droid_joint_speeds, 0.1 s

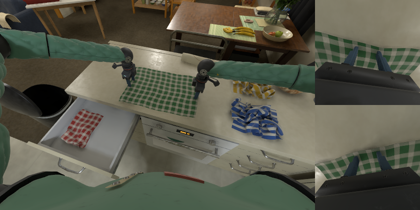R joints 73 54 -96 112 -107 76 -14, 672 -255 932, 0 0 -100, -97 25 0, 53. L joints 90 38 -116 97 86 -64 -47, 779 182 930, 0 0 -100, 96 -29 0, 53. Torso joints 830. Base. Head 0 55. Camera 131 -1 1580, 57 0 -82, 0 -100 0

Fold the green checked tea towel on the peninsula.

[-0.01, 0.00, 0.00, -0.01, -0.01, -0.01, 0.00, 0.52, -0.01, 0.00, 0.00, -0.01, -0.01, 0.01, -0.01, 0.52, 0.000, 0.000, 0.000, 0.00, 0.00, 0.00]
